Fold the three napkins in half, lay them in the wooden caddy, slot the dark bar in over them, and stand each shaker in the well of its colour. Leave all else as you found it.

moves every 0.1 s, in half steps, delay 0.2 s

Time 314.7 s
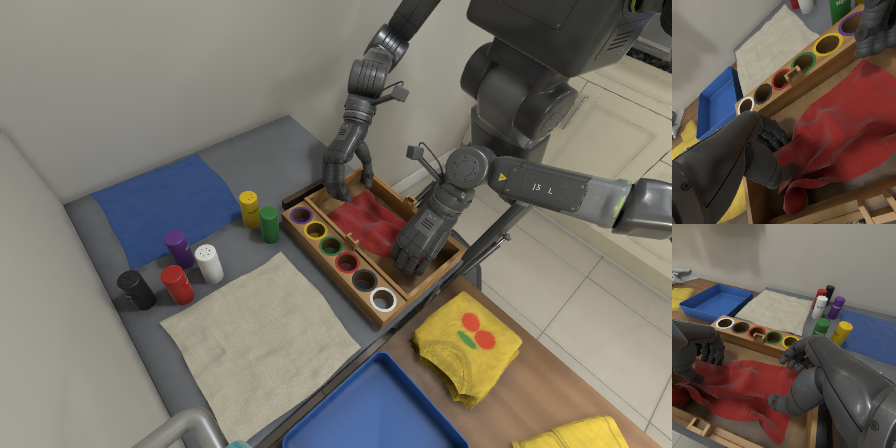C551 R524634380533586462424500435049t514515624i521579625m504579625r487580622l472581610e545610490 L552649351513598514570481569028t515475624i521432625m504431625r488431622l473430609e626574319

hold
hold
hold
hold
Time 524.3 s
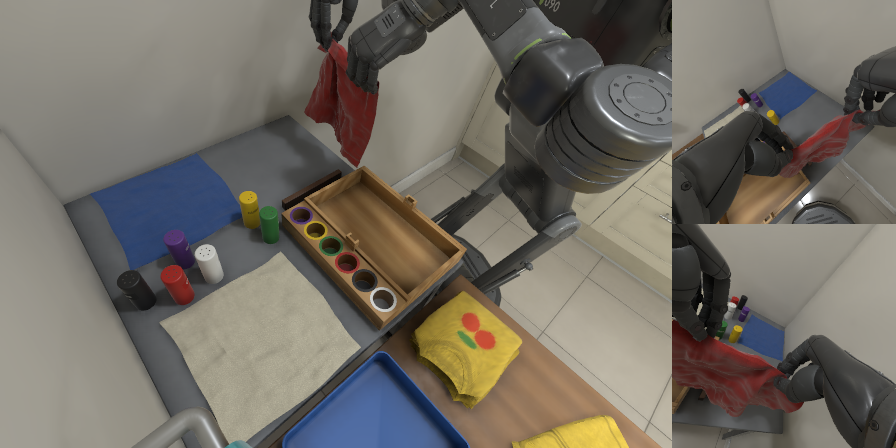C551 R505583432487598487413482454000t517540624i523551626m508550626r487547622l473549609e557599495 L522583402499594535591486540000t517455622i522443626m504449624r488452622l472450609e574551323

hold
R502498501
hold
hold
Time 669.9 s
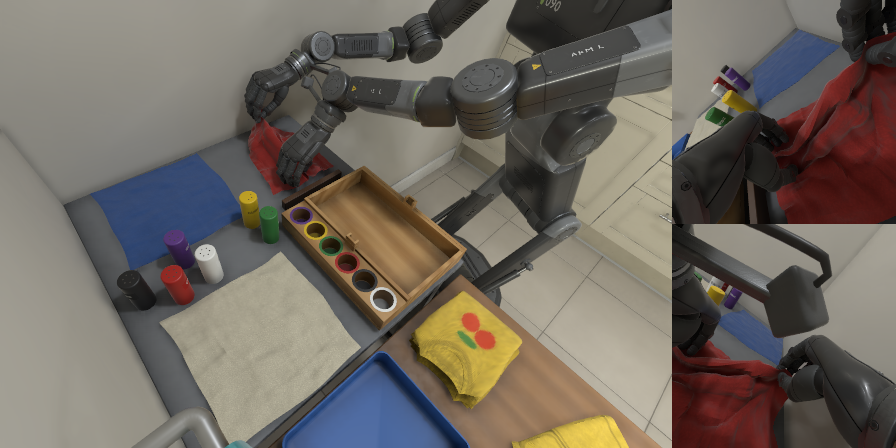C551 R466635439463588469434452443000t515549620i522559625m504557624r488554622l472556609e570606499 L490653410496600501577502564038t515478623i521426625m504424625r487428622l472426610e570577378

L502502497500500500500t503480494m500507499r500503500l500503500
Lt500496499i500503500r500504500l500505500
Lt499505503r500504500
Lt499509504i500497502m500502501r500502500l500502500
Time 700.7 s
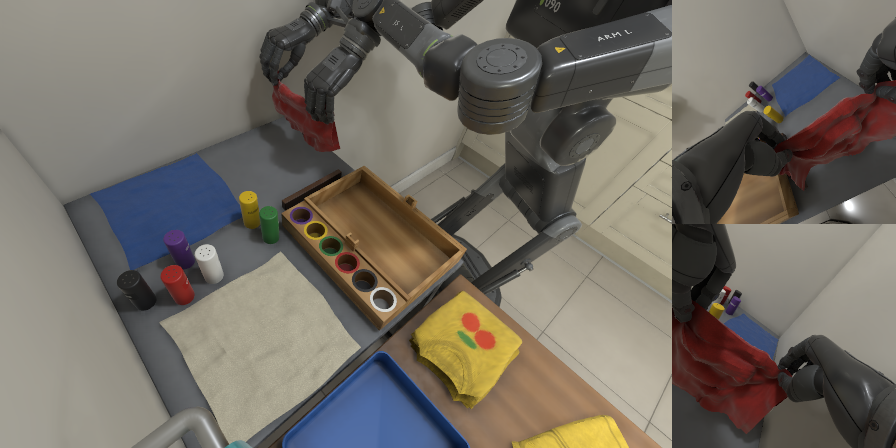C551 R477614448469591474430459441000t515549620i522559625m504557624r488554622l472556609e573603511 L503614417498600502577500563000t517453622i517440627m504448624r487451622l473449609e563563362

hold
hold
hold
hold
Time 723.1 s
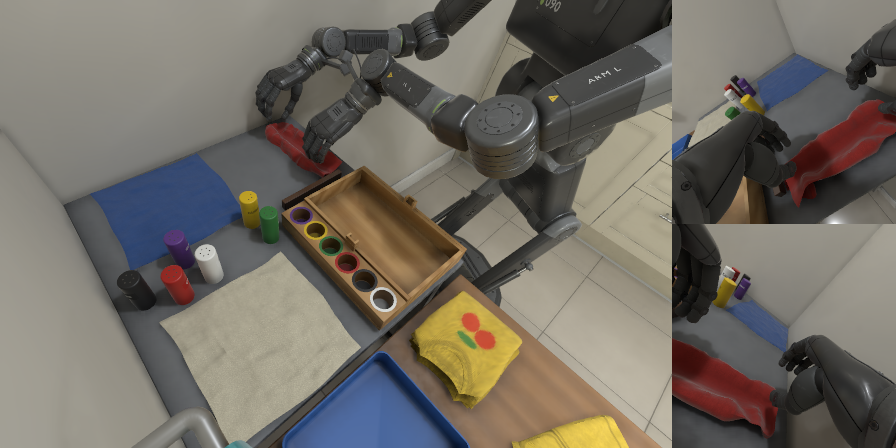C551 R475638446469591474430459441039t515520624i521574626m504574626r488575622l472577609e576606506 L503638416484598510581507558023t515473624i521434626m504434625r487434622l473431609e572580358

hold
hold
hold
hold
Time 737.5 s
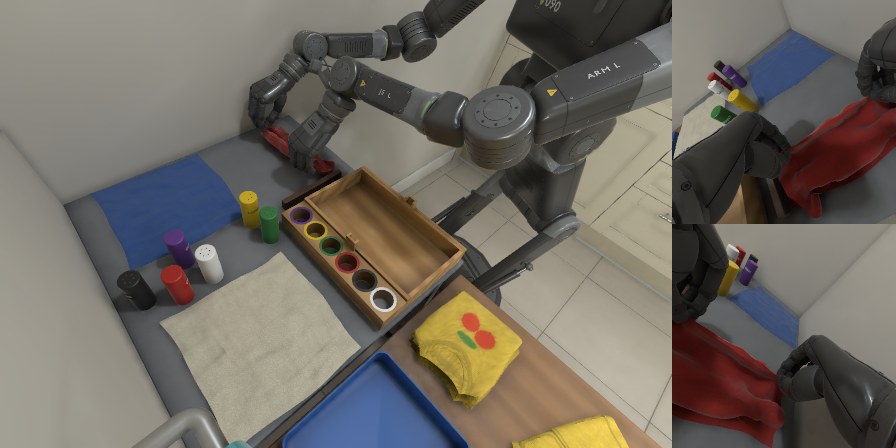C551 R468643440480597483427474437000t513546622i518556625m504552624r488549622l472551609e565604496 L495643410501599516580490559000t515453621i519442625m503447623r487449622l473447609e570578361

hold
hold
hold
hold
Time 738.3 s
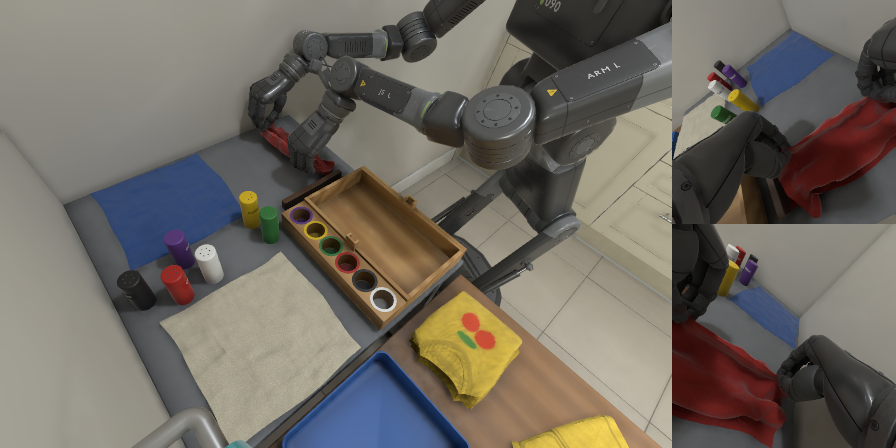C551 R468643440480597483427474437000t513546622i518556625m504552624r488549622l472551609e565604496 L495643410501599516580490559000t515453621i519442625m503447623r487449622l473447609e570578361

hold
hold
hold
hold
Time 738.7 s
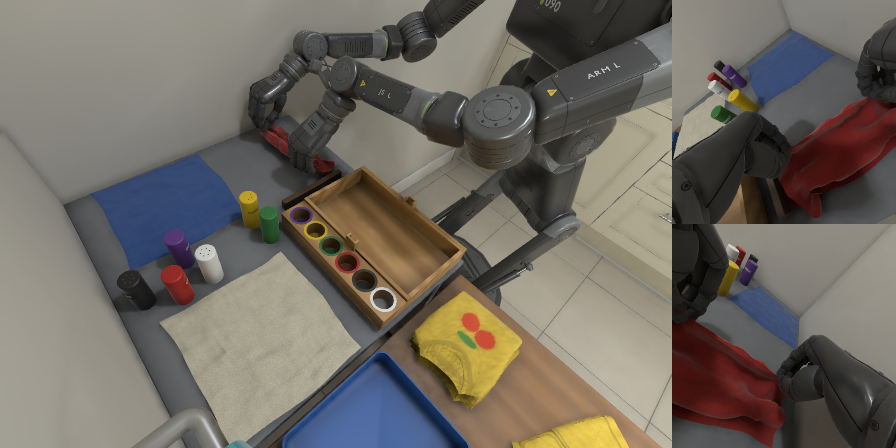C551 R468643440480597483427474437000t513546622i518556625m504552624r488549622l472551609e565604496 L495643410501599516580490559000t515453621i519442625m503447623r487449622l473447609e570578361

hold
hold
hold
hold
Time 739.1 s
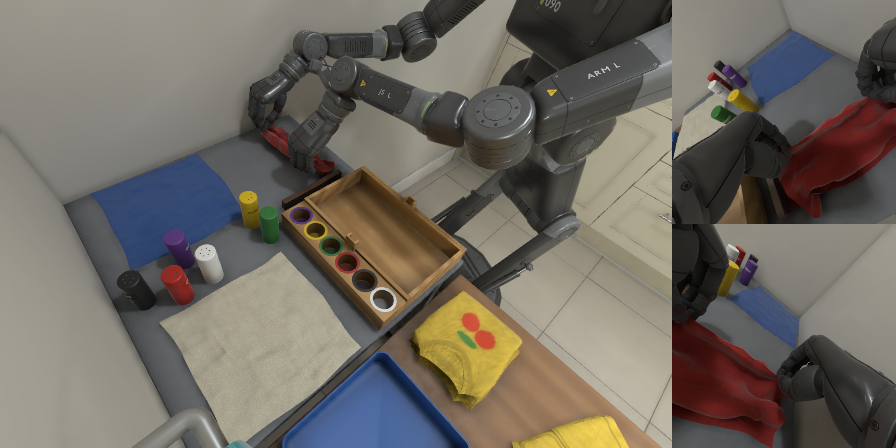C551 R468643440480597483427474437000t513546622i518556625m504552624r488549622l472551609e565604496 L495643410501599516580490559000t515453621i519442625m503447623r487449622l473447609e570578361

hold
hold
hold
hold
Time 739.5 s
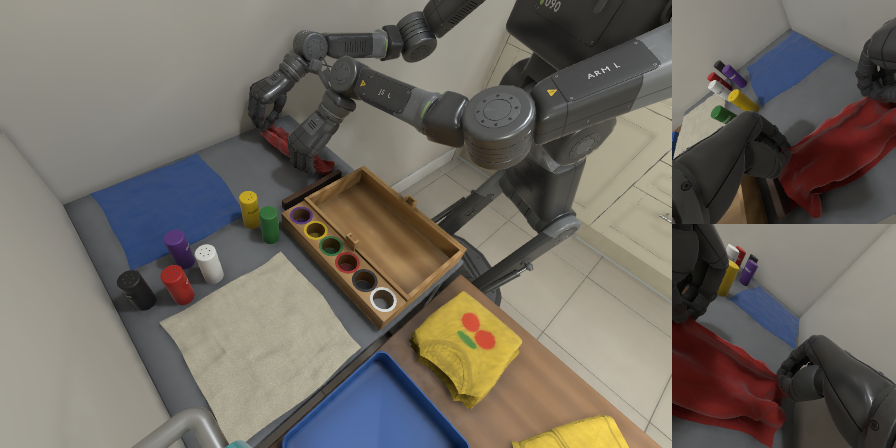C551 R468643440480597483427474437000t513546622i518556625m504552624r488549622l472551609e565604496 L495643410501599516580490559000t515453621i519442625m503447623r487449622l473447609e570578361

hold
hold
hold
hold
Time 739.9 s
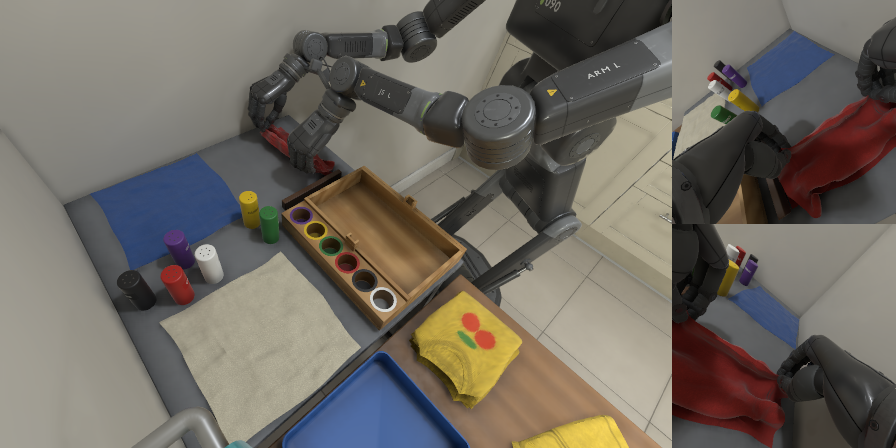C551 R468643440480597483427474437000t513546622i518556625m504552624r488549622l472551609e565604496 L495643410501599516580490559000t515453621i519442625m503447623r487449622l473447609e570578361

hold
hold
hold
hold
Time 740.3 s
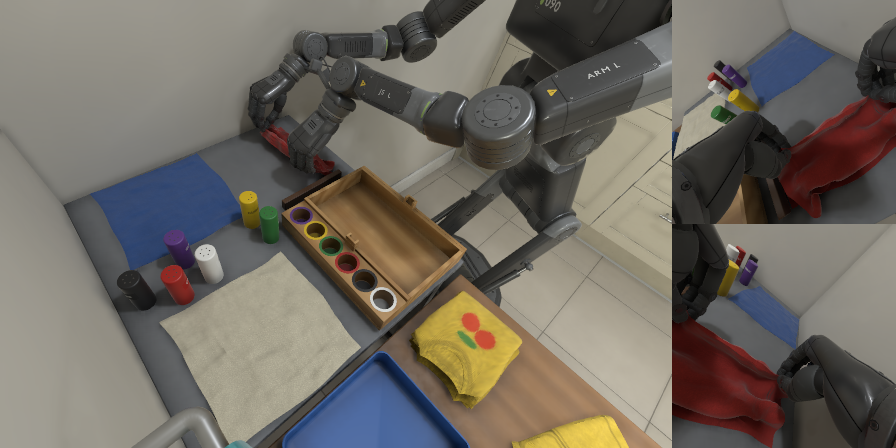C551 R468643440480597483427474437000t513546622i518556625m504552624r488549622l472551609e565604496 L495643410501599516580490559000t515453621i519442625m503447623r487449622l473447609e570578361

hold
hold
R500490500 L503490499
R502482501 L503482499
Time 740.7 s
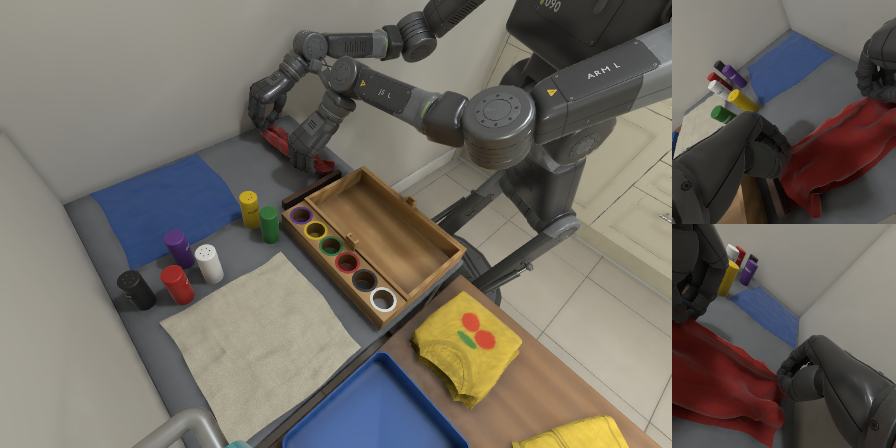C551 R468643440480597483427474437000t513546622i518556625m504552624r488549622l472551609e565604496 L495643410501599516580490559000t515453621i519442625m503447623r487449622l473447609e570578361

R502476501499500502500 L503476499e493486493
R504474500 L504476498
R504472500499500502500 L504472498499500502500
R504470500498500503500 L506470499
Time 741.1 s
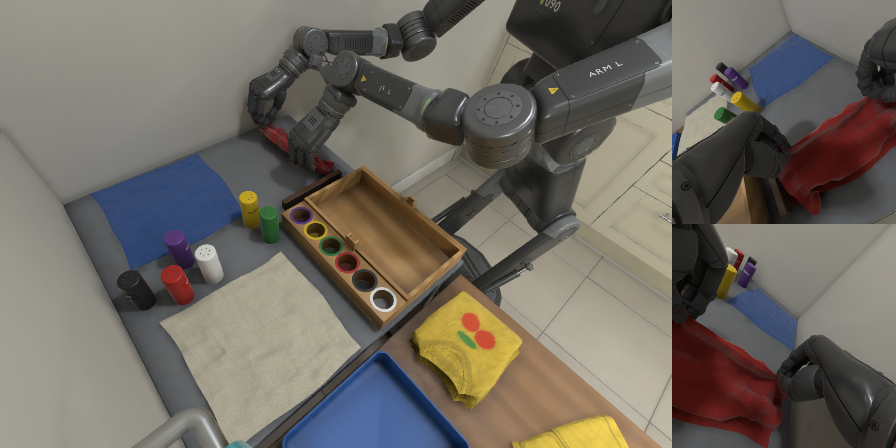C551 R468640441480596483427473437000t513546622i518556625m504552624r488549622l472551609e565604497 L495640410501599516580490559000t515453621i519442625m503447623r487449622l473447609e569577360

R504468500 L504466500
R506464502498500503500 L507464500499500502500
R508462503 L507462500
R510460504498500503500 L509462501501500503500
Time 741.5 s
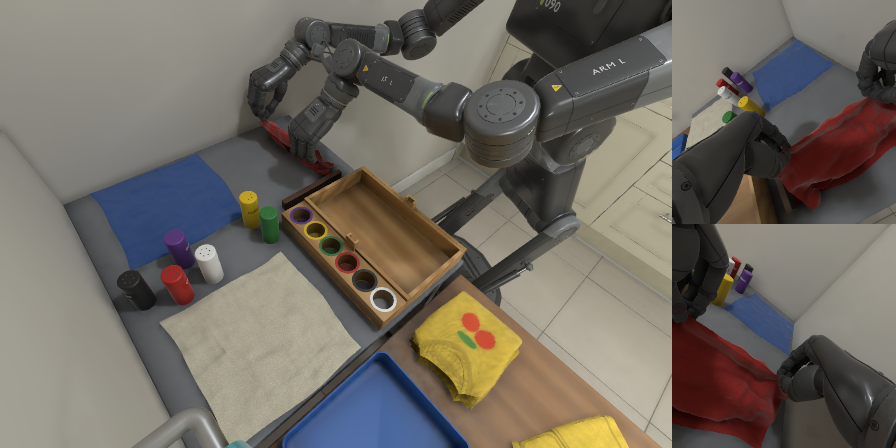C551 R469634441478596482427471438000t513546622i518556625m504552624r488549622l472551609e565603499 L496634410500599516580491559000t515453621i519442625m503447623r487449622l473447609e568575358

R510460504496500502500 L508460503501500503500e490474486
R510458504496500502500 L511456502501500503500e484460485
R511456505498500503500 L511454502498500503500
R513452506497500505500 L512454503
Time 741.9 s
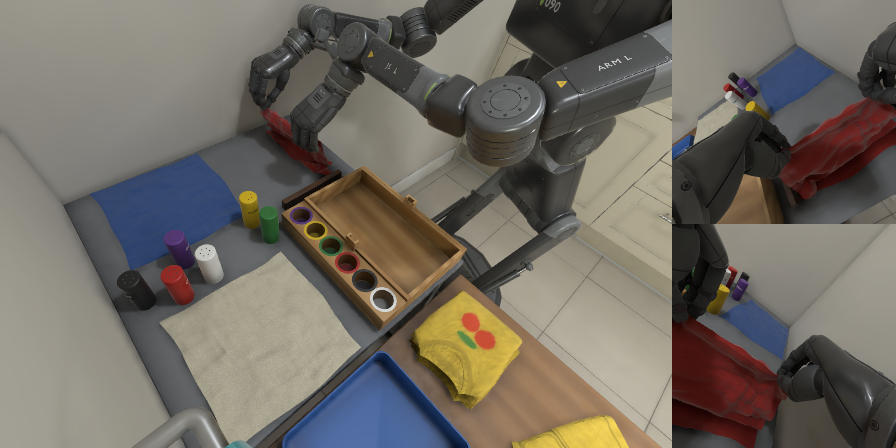C551 R470627442476595480427469439000t513546622i518556625m504552624r488549622l472551609e566603501 L497627411498599515580492559000t515453621i519442625m503447623r487449622l473447609e567572356

R516450508497500505500 L517454506500500504500
R521448508497500505500 L521450508
R524448511497500505500e511500516 L524446511500502504500
R526448514495500504500e514500519 L526444512500502504500
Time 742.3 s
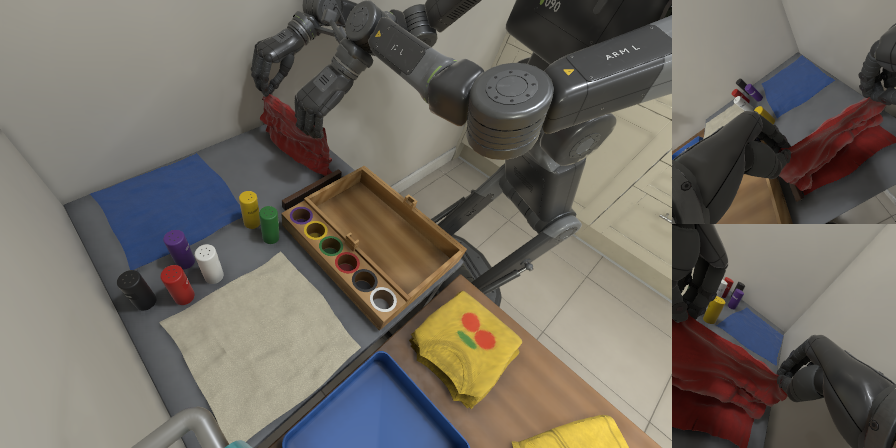C551 R472618443474594478428465439000t513545622i518556625m504552624r488549622l472551609e567602504 L499618412496599515580495559000t515453621i519442625m503447623r487449622l473447609e565567354

R530450517495500504500 L529450514498502506500
R533452519497500505500 L532452516498502506500
R535458520497500505500 L536460518500502504500e494484501
R538466522 L536466521500502504500e493484503
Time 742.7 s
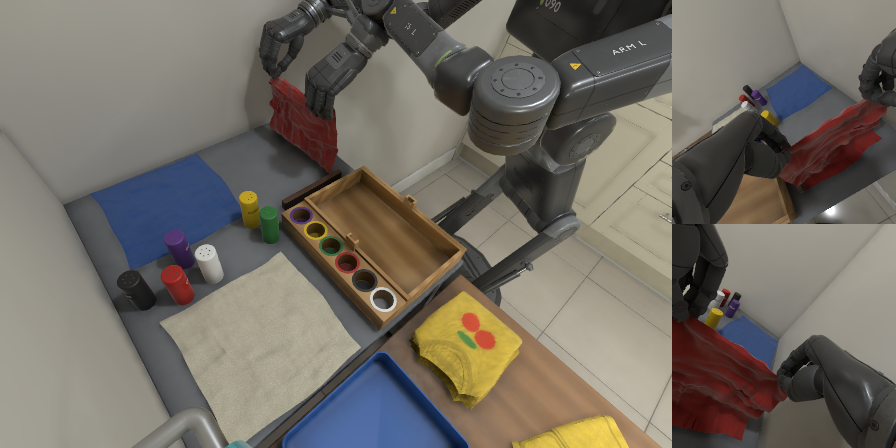C551 R477608446471592475429461441000t513545622i518556625m504552624r488549622l472551609e570602508 L504608415492599514581498559000t515453621i519442625m503447623r487449622l473447609e565564352

R542474527 L543474525501502506500e491478506
R548480533499498502500 L547478530501502506500e491476511
R553482536 L552482533501502506500e492484516
R553486539499500502500 L553486536501502506500e494494520
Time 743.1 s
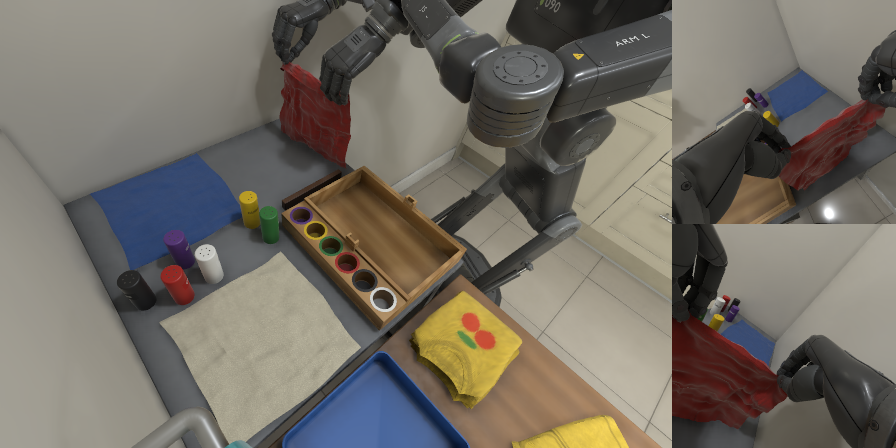C551 R485602451469591474430459441000t513545622i518555625m504552624r488549622l472551609e574602514 L511602420489598515582501557000t515453621i519443625m503447623r487449622l473447609e563561352

R548490533 L547490530e493492522
R538496526 L537496524e494492520
R528512520 L528512520e498502518
R518528516501500498500 L521528516
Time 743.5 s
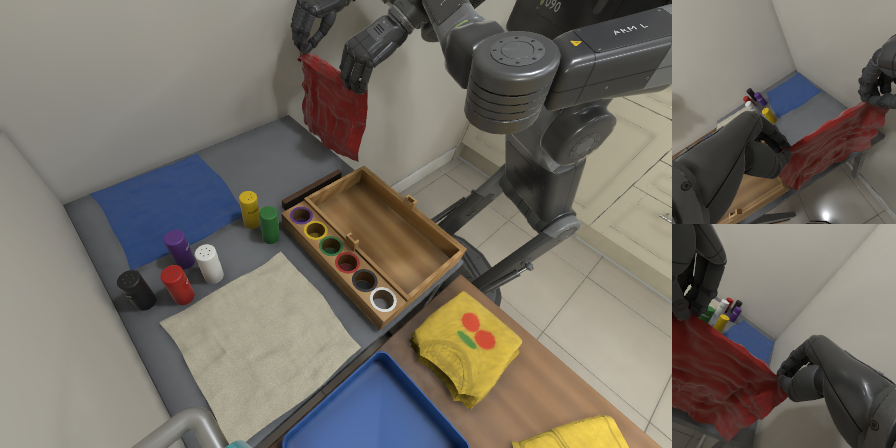C551 R494600458468591473431458441000t513545622i518555625m504552624r488549622l472551609e584600521 L520599427486598515582503557000t515453621i519443625m503447623r487449622l473447609e562558355

R513544513502500497500 L516544512501500498500
R511556512503500495500 L512556510502498497500
R509560508505500496500 L507560507502498497500
R504558505505500496500 L504558505502498497500
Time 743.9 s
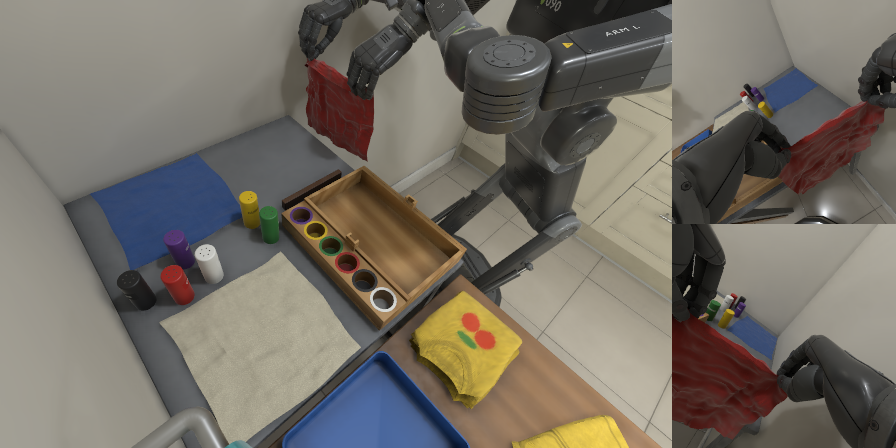C551 R498606462469591474430459441000t513545622i518555625m504552624r488549622l472551609e590600524 L524606430487598516582502557000t515453621i519443625m503447623r487449622l473447609e562560358

R501550503505500496500 L501552503502498497500
R499546502503500495500e505508492 L499546502502498497500e516542508
R497542501503500495500e504508490 L497544501502500497500
R497540501e503508492 L497542501500500496500
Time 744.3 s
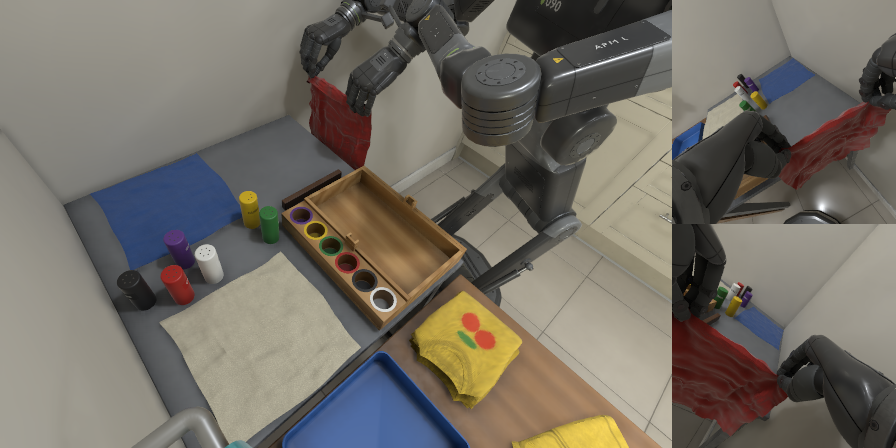C551 R498618463472593476429463440000t513545622i518556625m504552624r488549622l472551609e594601524 L524617432489598517581499558000t515453621i519442625m503447623r487449622l473447609e565567360

R497536501504500498500e502504494 L496538500500498496500e515530510
R499538502505500496500 L497536501500498496500e520540513
R497532501 L499534502500500496500
R497532501504500498500 L498532499499500494500
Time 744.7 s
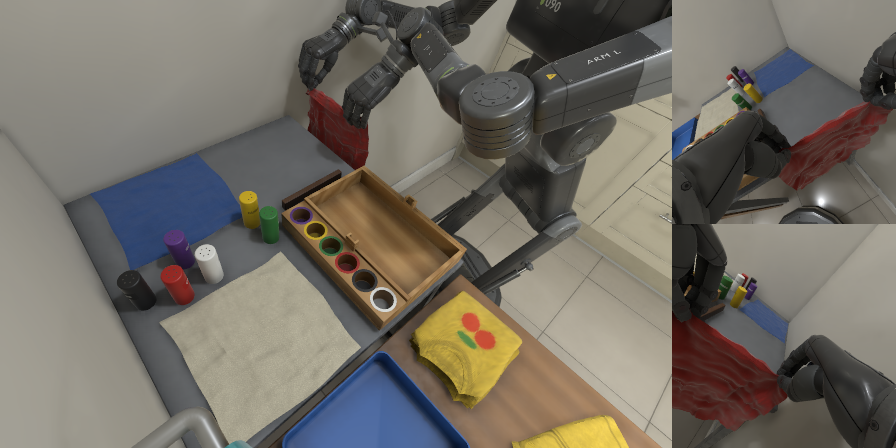C551 R498626464475594478428467439000t513545622i518556625m504552624r488549622l472551609e595603522 L524626432492598517581496559000t515453621i519442625m503447623r487449622l473447609e567574362

R496528500504500498500 L498528499499500494500
R496526500502500497500 L498526499500500496500
R496522500502500497500 L497524498500500496500
R498522499 L497522498
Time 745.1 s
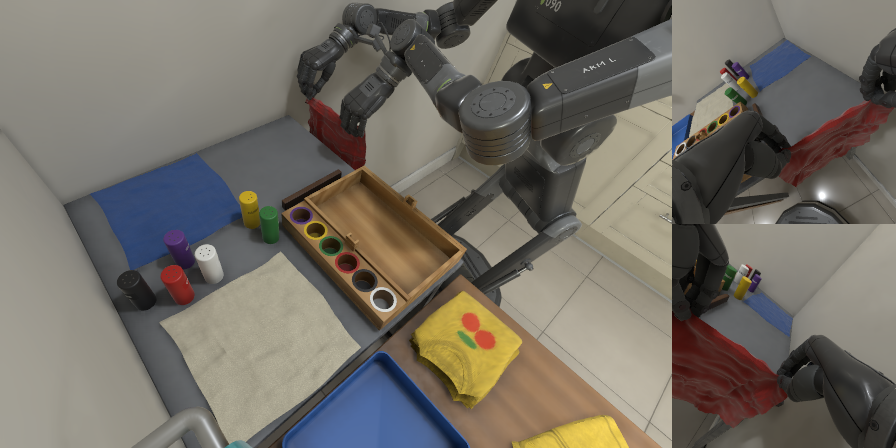C551 R497633464477595480427470438000t513545622i518556625m504552624r488549622l472551609e594604521 L523633433496599517581494559000t515453621i519442625m503447623r487449622l473447609e570578364

R498518499504500498500 L498520499499500497500
R498516499 L498516499499500497500
R498508499 L500508500i501520492
L501502498
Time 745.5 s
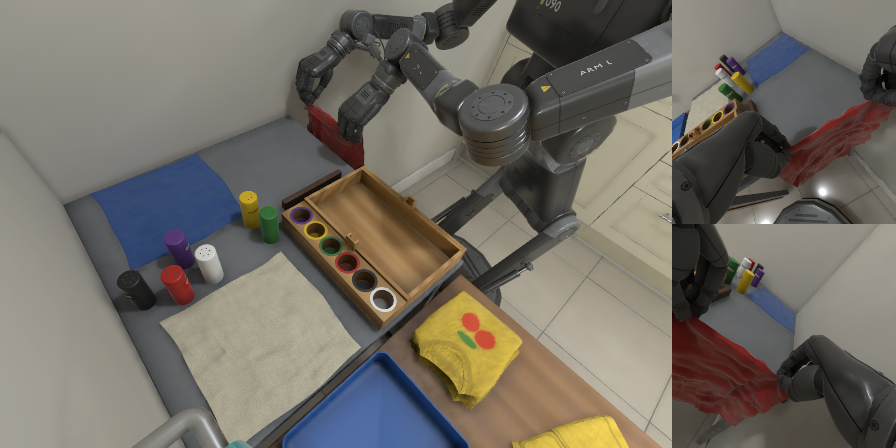C551 R496637464479596482427472438000t513546622i518556625m504552624r488549622l472551609e594604520 L522637433498599516580492559000t515453621i519442625m503447623r487449622l473447609e571580365

Lt503478489m501505499
Lt503478488m501505498
Lr500501500l500501500
Lt503477488i499521492m501506498
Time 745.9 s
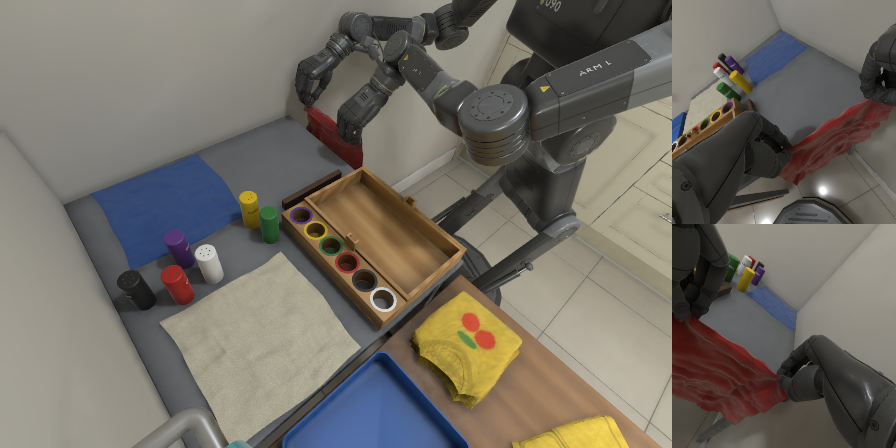C551 R496639464479596482427472438000t513546622i518556625m504552624r488549622l472551609e593604519 L522638433499599516580491559000t516453621i520443626m504447623r487449622l473447609e571581366

hold
Li501521491r500501500l500501500
Lt504476487i503522491m501506497r500502500
Lm501506497l500501500
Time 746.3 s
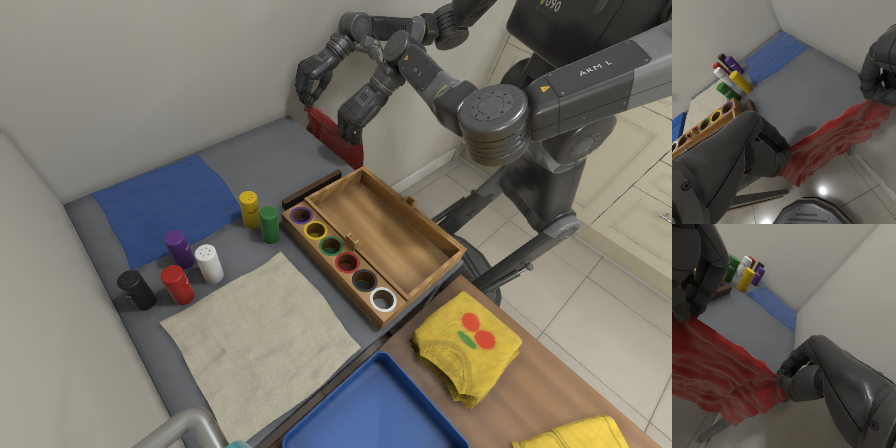C551 R496638464479596482427472438000t513545622i518556625m504552624r488549622l472551609e593604519 L522638433499599517580491559000t516453622i517442626m504448624r487450622l473448609e571581365

hold
hold
hold
hold
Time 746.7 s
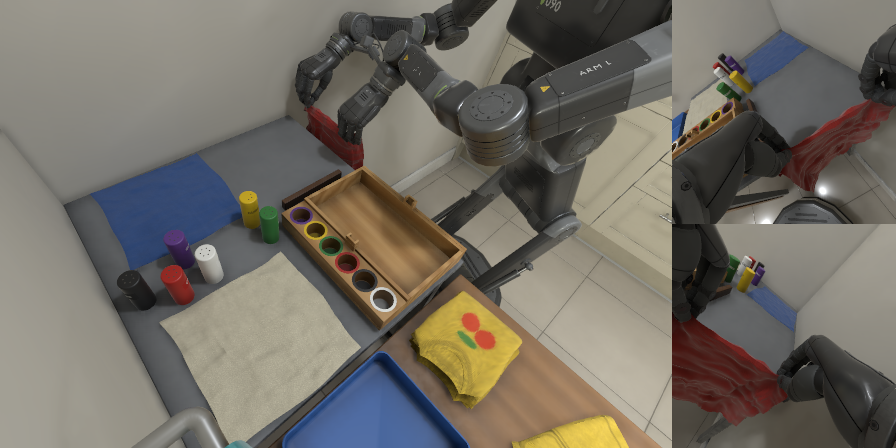C551 R496638464479596482427472438000t513545622i518556625m504552624r488549622l472551609e593604519 L522638433499599517580491559000t516454622i516442626m504448624r487452622l473449609e571581366

hold
hold
hold
hold
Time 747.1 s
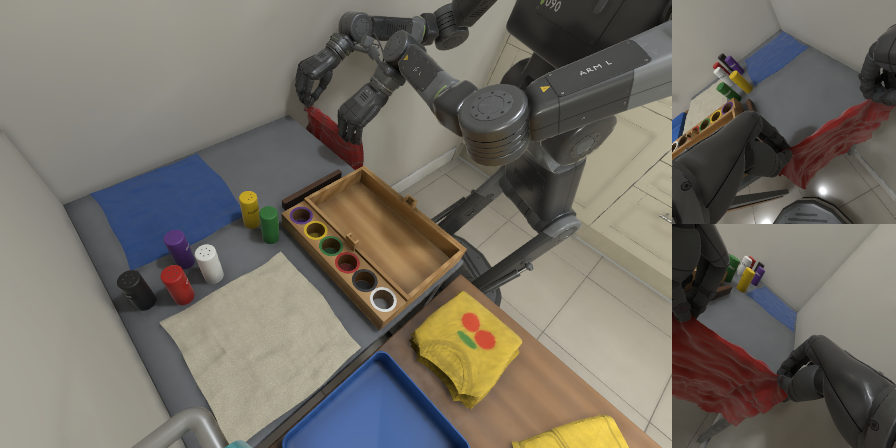C551 R496638464479596482427472438000t513545622i518556625m504552624r488549622l472551609e593604519 L522638433499599517580491559000t516454622i516442626m504448624r487452622l473449609e571581366

hold
hold
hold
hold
